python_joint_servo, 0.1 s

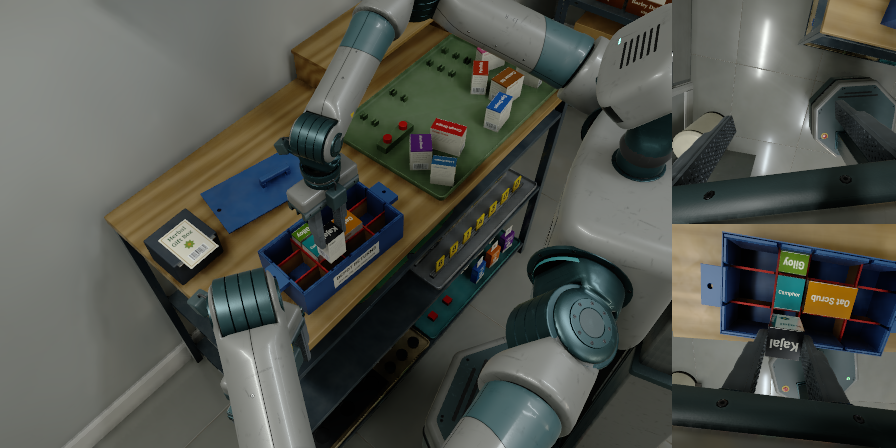R joints 111 3 -106 99 -71 73 109, 512 97 158, 0 0 -100, -33 -94 0, 42. L joints 118 82 -90 126 -70 109 -127, 391 449 271, 0 0 -100, 9 -100 0, 128. Torso joints 651. Base. Camera 116 669 1087, 34 -51 -79, -88 -47 -8
right.servo_j([1.929, 0.049, -1.857, 1.720, -1.246, 1.269, 1.909])
right.gripper.move(0.042)
left.servo_j([2.060, 1.425, -1.578, 2.201, -1.223, 1.908, -2.222])
left.gripper.move(0.128)
torso.move(0.651)
base.move(0.000, 0.000, 0.000)

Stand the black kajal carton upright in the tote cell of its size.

right.servo_j([1.915, 0.044, -1.868, 1.727, -1.263, 1.254, 1.921])
right.gripper.move(0.040)
base.move(0.000, 0.000, 0.001)
